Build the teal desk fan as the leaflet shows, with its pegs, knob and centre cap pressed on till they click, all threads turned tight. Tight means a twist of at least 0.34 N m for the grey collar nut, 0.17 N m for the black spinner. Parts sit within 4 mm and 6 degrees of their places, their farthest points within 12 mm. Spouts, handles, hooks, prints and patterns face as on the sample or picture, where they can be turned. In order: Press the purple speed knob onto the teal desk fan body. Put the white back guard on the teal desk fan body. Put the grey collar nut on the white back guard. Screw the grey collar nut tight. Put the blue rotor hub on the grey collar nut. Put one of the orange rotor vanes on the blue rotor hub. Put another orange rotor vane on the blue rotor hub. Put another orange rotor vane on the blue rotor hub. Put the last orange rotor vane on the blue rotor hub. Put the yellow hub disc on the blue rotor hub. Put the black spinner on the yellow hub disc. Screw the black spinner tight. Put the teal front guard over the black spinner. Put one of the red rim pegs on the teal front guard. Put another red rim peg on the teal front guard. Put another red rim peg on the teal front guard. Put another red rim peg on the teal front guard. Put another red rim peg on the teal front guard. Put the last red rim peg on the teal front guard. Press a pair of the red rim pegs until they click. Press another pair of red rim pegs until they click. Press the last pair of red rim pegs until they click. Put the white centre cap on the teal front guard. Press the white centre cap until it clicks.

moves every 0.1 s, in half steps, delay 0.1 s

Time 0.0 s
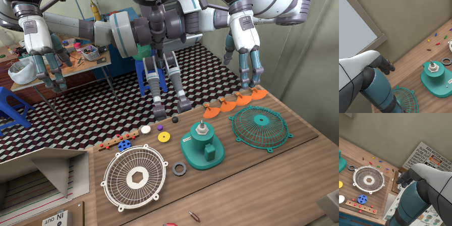C546 R402567371500600500521500402119t521486652i530630654m506630655e311544469 L545585372500600501479499598119t522514652i530370654m506370654e626576459

hold
B498497503
B494491509
B489482518
B485474526
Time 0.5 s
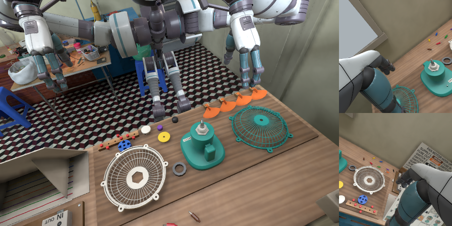C546 R403567371500600500523500403119t521486652i530630654m506630655e310544468 L546586373500600501477499597119t522514652i530370654m506370654e625576461

B482469532
B481468533
B482470530
B485476524
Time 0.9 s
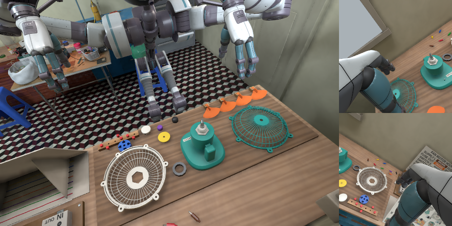C546 R402567371500600500531500405119t521486652i530630654m506630655e303544459 L545585385500600501469499595119t522514652i530370654m506370654e618576478

B491485516
hold
hold
hold
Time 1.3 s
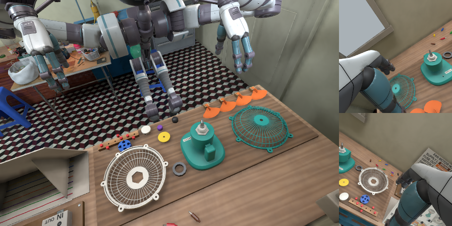C546 R402567371500600500535500406119t521486652i530630654m506630655e299544454 L544585391500600500465500594119t522514652i530370654m506370654e612576488

hold
hold
hold
hold
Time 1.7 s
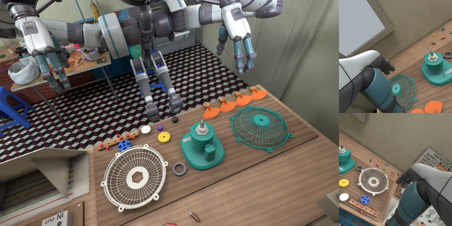C546 R403567370500600500535500406119t521486652i530630654m506630655e299544454 L544585390500600501465499594119t522514652i530370654m506370654e613576488

hold
hold
hold
L514498500500506500500
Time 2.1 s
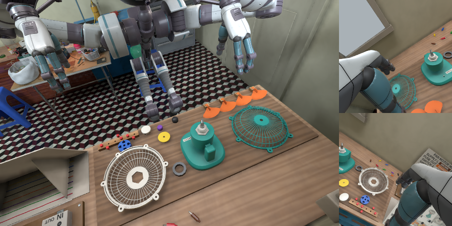C546 R403567370500600500535500406119t521486652i530630654m506630655e299544454 L545585390500600501465499594119t522514652i530370654m506370654e612576488

L534498498502514500500
L567498497504526500500
L591500498506534501500
L605498497506540501500
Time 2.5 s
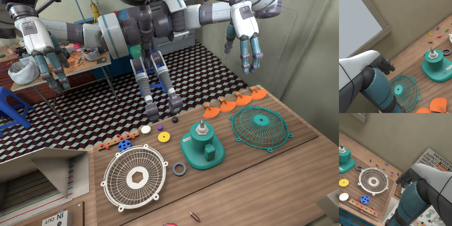C546 R403567370500600500535500406119t521486652i530630654m506630655e299544454 L553585390500600503477497597119t522514652i530370654m506370654e614578492

L607496496506542501500e516518552
L605498496506542501500e512510542
L605496496504542500500
L603496495504542498500
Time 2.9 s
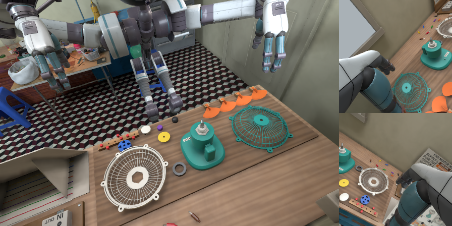C546 R403567370500600500535500406119t521486652i530630654m506630655e299544454 L574584390501600507506493600119t522514652i530370654m506370654e617582502

L599498497506538499500
L577500496506530499500
L553498498502522498500
L524500499
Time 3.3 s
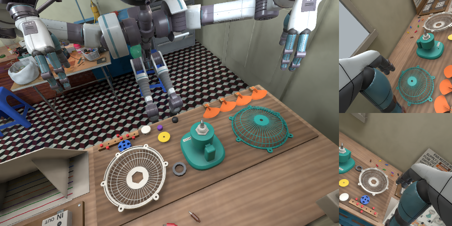C546 R403567370500600500535500406119t521486652i530630654m506630655e299544454 L592584389502600509530490595119t522514652i530370654m506370654e618584503

L508500501
L500500500
hold
L500500500502500500500
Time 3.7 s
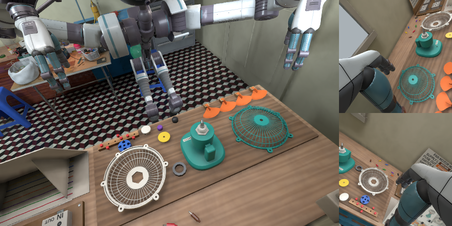C546 R403567371500600500535500406119t521486652i530630654m506630655e299544454 L594584389503600509533490594119t522514652i530370654m506370654e618584503

hold
hold
hold
R498500500
R496500498
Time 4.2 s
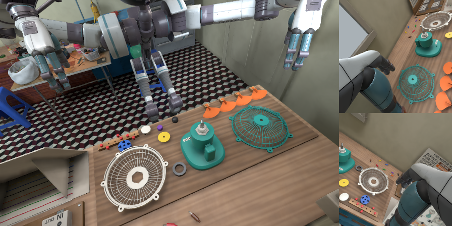C546 R403567370500600500535500406119t521486652i530630654m506630655e299544454 L594584389503599510533490594119t522514652i530370654m506370654e618584502

R494502497
R490502497500500498500
R488502497e493510507
R485502494500502496500e493508509
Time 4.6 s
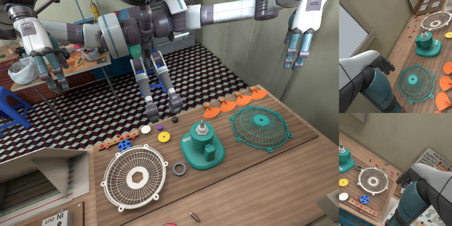C546 R401567370501600500535500406119t521486652i530630654m506630655e298546454 L594584389503599510533490594119t522514652i530370654m506370654e618584502

R483500494e493508509
R481502494502502496500e491514505 L500500500
R479504494e489518507
R477506491502500496500e489520507
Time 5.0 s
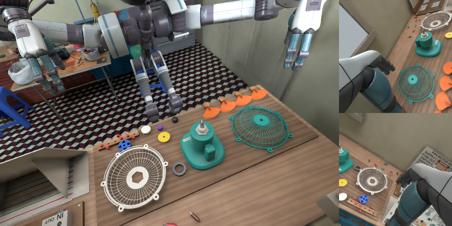C546 R398568369503600501533500406119t521486652i530630654m506630655e297548456 L594584389503599510533490594119t522514652i530370654m506370654e618584502

R475508489502500496500e487524507
R473508489503502494500e489524507
R471508489503502494500e487526509
R471510489503500494500e487528507
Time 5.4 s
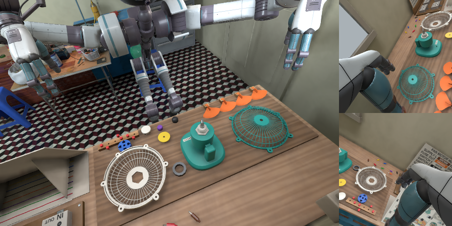C546 R393569367507600503533500406119t521486652i530630654m506630655e295553457 L594584389503599510533490594119t522514652i530370654m506370654e618584502

R473512489503500494500e487530505
R473514487503500494500e487532505
R473516485503500494500e488536503
R473516485503498492500e490536501
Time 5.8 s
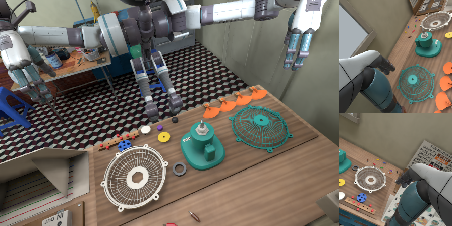C546 R387571364511599504533500406119t521486652i530630654m506630655e292559458 L594584389503599510533490594119t522514652i530370654m506370654e618584502

R475520485503498492500e490538499
R477520485503498492500e492536497
R480522484503496492500e495536493
R484524482503494492500e495540491
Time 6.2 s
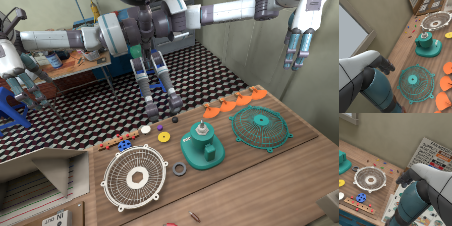C546 R383575362517598507534500406119t521486652i530630654m506630655e290567457 L594584389503599510533490594119t522514652i530370654m506370654e618584502

R486526480503494492500e497538488
R490526481503494494500e498542484
R494526479503494494500e500538482
R500528480503492492500e502540478
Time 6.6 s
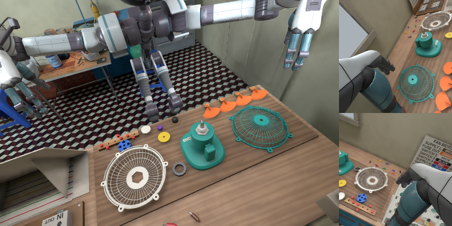C546 R380580358522597509538500408119t521486652i530630654m506630655e289575455 L594584389503599510533490594119t522514652i530370654m506370654e618584502

R502528478503492492500e505540474
R507526477503490494500e507538471
R511528477503490494500e507534469
R517528476503490494500e512534467
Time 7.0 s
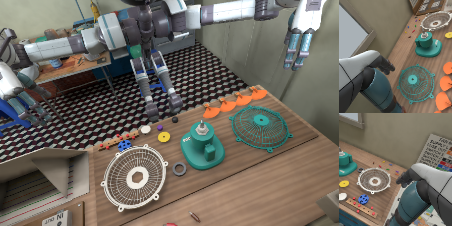C546 R381585354526596513544500410119t521486652i530630654m506630655e290583450 L594584389503599510533490594119t522514652i530370654m506370654e618584502

R521524476501488494500
R525524477500488496500e514530463
R529522475500488498500
R533520475500486498500
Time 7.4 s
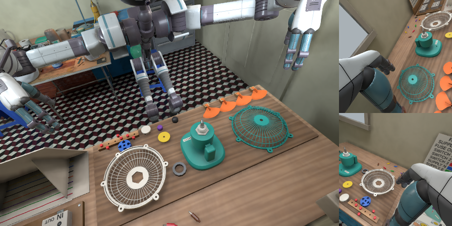C546 R385590349528595516551499414119t521486652i530630654m506630655e293589444 L594584389503599510533490594119t522514652i530370654m506370654e618584502

R535518476500486498500
R537516476500486498500e521512460
R541512478498486500500e515478470
R543508479496484502500e515466471
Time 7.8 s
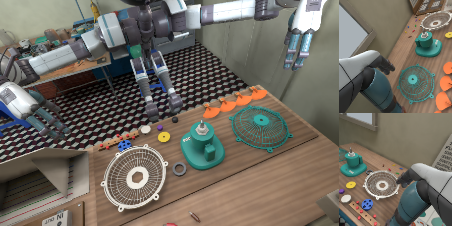C546 R392594344528594519559499419119t521486652i530630654m506630655e298597434 L594584389503599510533490594119t522514652i530370654m506370654e618584502

R549510477496482502500e522474460
R553514474498482504500e529484453
R553508472498482504500e532484451
R551500475496484504500e531482455
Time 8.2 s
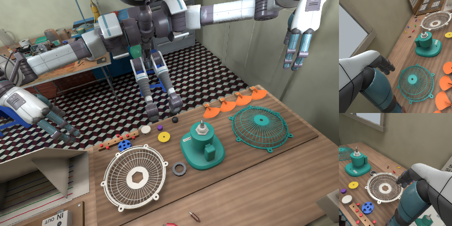C546 R400596340524595520567498426119t521486652i530630654m506630655e301593428 L594584389503599510533490594119t522514652i530370654m506370654e618584502

R540500482496486504500e524480466
R538498486495488506500e526480467
R538496486495488506500e523476470
R536496484495488508500e526474469
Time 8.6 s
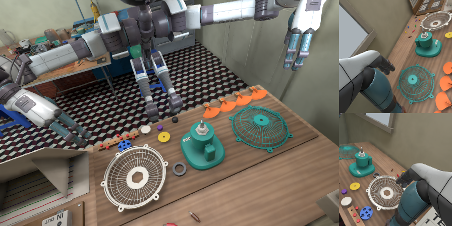C546 R408596337519596520574499433119t521486652i530630654m506630655e307589419 L594584389503599510533490594119t522514652i530370654m506370654e618584502

R534492484495488508500e525472471
R532492485493488507500e525470475 Le500500498
R530490487493490507500e522468480
R525490489493492507500e522468480
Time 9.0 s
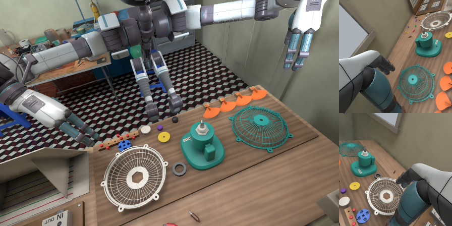C546 R415595333513598518580500439119t521486652i530630654m506630655e313583413 L594584389503599510533490594119t522514652i530370654m506370654e618584502

R523486488495492508500e522468482
R521488488495492510500e522464484
R519488488495492510500e519464488
R515486490493492509500e519464488
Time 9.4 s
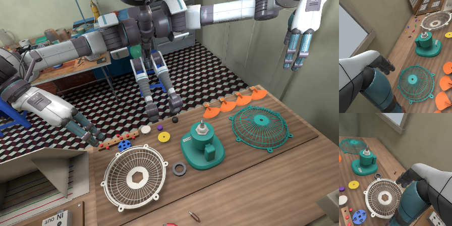C546 R419592331506599515583503444119t521486652i530630654m506630655e317577410 L594584389503599510533490594119t522514652i530370654m506370654e618584502

R513486489493494507500e517470490
R509486491495496508500e515470494
R509488491495496508500e515466496
R507488491495496508500e515468496
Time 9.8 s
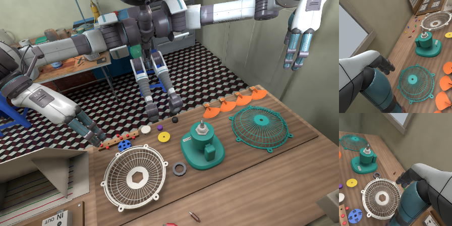C546 R421590329501599512585505447119t521486652i530630654m506630655e321570408 L594584389503599510533490594119t522514652i530370654m506370654e618584502

R507486493495496508500e512472497
R505488494495496506500e510474499
R503488494495496506500e510474499
R501490494495498506500e508476501
